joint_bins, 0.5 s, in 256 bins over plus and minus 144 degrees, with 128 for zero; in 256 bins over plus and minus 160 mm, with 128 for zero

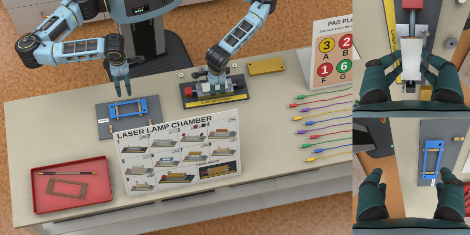R joints 102 62 -80 129 -72 102 -99, 352 -200 938, 0 0 -100, 98 -21 0, 112, tips 19 -65 131, 19 66 131, -19 65 131, -19 -66 131. L joints 93 37 -89 99 -87 93 -129, 474 123 857, 0 0 -100, -98 20 0, 33, tips 19 25 131, 19 -25 131, -19 -25 131, -19 24 131. Torso joints 560. Base. Camera 1239 -310 2625, -36 13 -92, 36 93 -1

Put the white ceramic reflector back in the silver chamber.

123 126 125 121 121 125 121 194 128 142 128 128 115 128 128 115 128 128 141 128 128 128 128 128 128 128 128 88 128 138 130 128 112 132 128 113 132 128 143 132 128 128 128 128
